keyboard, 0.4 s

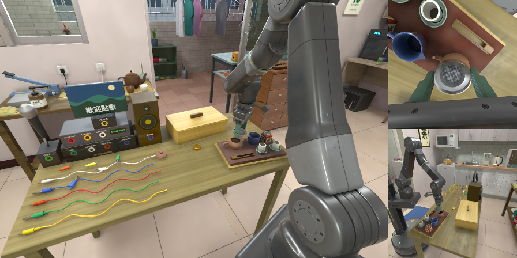R 217 461 701, -1 100 -1, -56 -1 -83, 61. Base. Camera 574, 1 54 84, 100 -1 0

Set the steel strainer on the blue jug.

> d76 f10 w35 x3
